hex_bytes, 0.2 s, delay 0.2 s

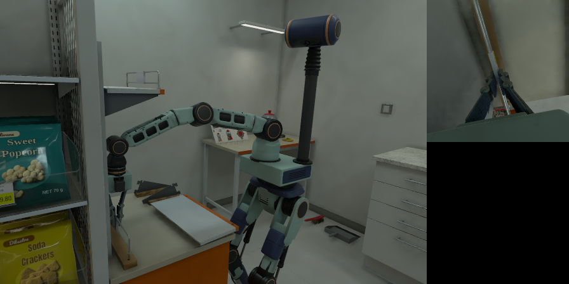R -341 494 907, -4 100 -3, 82 5 58, 7. Base. Camera 585, 1 20 98, 100 -3 0

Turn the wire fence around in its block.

7F98038067EE7F280AFFF800800800
